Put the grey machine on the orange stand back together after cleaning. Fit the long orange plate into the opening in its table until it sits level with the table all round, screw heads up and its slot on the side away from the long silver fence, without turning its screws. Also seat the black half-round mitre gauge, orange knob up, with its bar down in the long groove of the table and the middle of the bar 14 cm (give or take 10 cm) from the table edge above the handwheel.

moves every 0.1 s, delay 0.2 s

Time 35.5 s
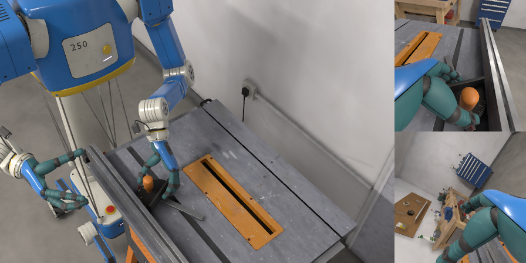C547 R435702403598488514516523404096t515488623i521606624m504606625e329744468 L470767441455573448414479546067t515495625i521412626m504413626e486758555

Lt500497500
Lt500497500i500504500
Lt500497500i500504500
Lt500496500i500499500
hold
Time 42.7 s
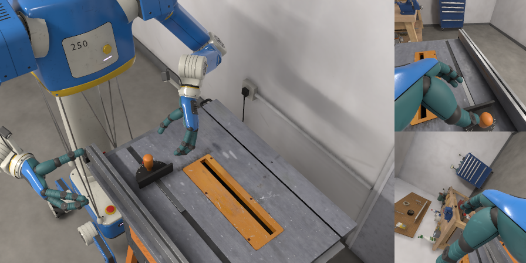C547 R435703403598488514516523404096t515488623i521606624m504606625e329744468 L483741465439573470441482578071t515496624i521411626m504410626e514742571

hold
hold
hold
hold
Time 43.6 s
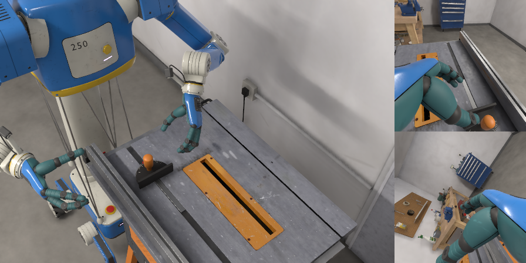C547 R435702403598488514516523404096t515488623i521606624m504606625e329744468 L484740465439573470441482578071t515496624i521411626m504410626e514741571

done
